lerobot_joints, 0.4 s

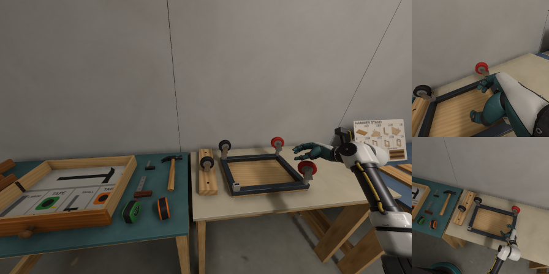R joints 46 54 78 69 -65 41, 627 -509 200, 43 65 -63, 83 -55 0, 53, tips 15 13 124, 24 81 125, 7 80 125, -10 40 66, -22 39 60. Torso joints 248. Base. Camera 147 -17 572, 88 -11 -47, -12 -99 1
{"j1.pos": 45.6, "j2.pos": 53.5, "j3.pos": 77.8, "j4.pos": 69.5, "j5.pos": -65.1, "j6.pos": 41.4, "grip.pos": 55, "thumb_x.pos": 15.5, "thumb_y.pos": 12.9, "thumb_z.pos": 124.0, "index_x.pos": 23.6, "index_y.pos": 80.5, "index_z.pos": 125.5, "middle_x.pos": 6.6, "middle_y.pos": 80.5, "middle_z.pos": 125.4, "ring_x.pos": -10.1, "ring_y.pos": 40.4, "ring_z.pos": 66.0, "little_x.pos": -21.7, "little_y.pos": 38.9, "little_z.pos": 59.9, "t1.pos": 247.7, "forward.pos": 0.0, "left.pos": 0.0, "turn_left.pos": 0.0}

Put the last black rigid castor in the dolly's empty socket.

{"j1.pos": 46.2, "j2.pos": 46.9, "j3.pos": 82.6, "j4.pos": 63.2, "j5.pos": -67.5, "j6.pos": 44.3, "grip.pos": 55, "thumb_x.pos": 15.0, "thumb_y.pos": 12.2, "thumb_z.pos": 123.9, "index_x.pos": 23.6, "index_y.pos": 81.2, "index_z.pos": 125.8, "middle_x.pos": 6.6, "middle_y.pos": 80.4, "middle_z.pos": 125.4, "ring_x.pos": -9.7, "ring_y.pos": 40.5, "ring_z.pos": 66.0, "little_x.pos": -21.9, "little_y.pos": 38.8, "little_z.pos": 59.9, "t1.pos": 247.7, "forward.pos": 0.0, "left.pos": 0.1, "turn_left.pos": 0.0}
